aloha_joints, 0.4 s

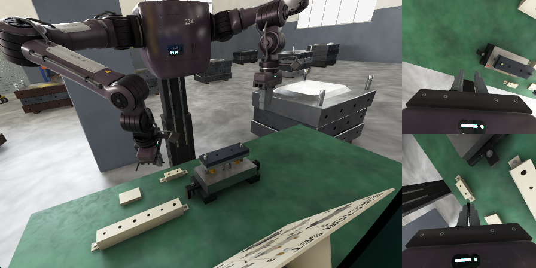R joints 86 54 -113 104 -69 14 80, 355 -216 118, -33 20 -92, 79 -48 -39, 5. L joints 114 51 -117 122 -73 8 -7, 408 196 250, 1 -4 -100, 26 -97 4, 24. Torso joints 849. Base. Camera 901 -290 481, -82 36 -45, 44 90 -7
[1.983, 0.896, -2.040, 2.124, -1.275, 0.141, -0.118, 0.22, 1.497, 0.936, -1.967, 1.818, -1.204, 0.240, 1.400, 0.04, 0.849, 0.000, 0.000, 0.000]

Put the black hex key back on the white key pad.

[2.010, 0.896, -2.078, 2.092, -1.302, 0.150, -0.161, 0.22, 1.457, 1.050, -2.115, 1.978, -1.035, -0.217, 0.990, 0.00, 0.850, 0.000, 0.000, 0.000]
